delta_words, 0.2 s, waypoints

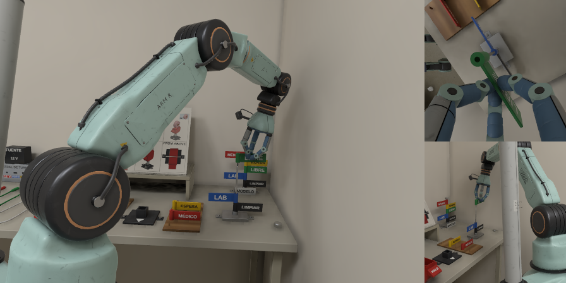R 136 183 873, -25 97 5, 87 21 44, 0, tips 0 -7 145, 10 5 146, -4 2 145. Base. Camera 407, 1 16 99, 100 -4 0

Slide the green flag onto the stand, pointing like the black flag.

R right 2 down 10 tipaway 0 open 21t500519487i473485478m524486479 B500500500
